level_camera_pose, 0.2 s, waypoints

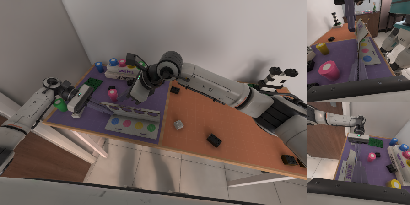R -134 373 318, -68 71 17, 24 0 97, 0. L -204 480 326, 86 49 -16, -19 0 -98, 2. Base. Camera 503, 0 78 62, 100 0 0
R466593329432571517524500597000 L449620331586549484481500402002 B500500500

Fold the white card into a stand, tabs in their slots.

R465593329431571514519500598000 L449621334586549484482500402000
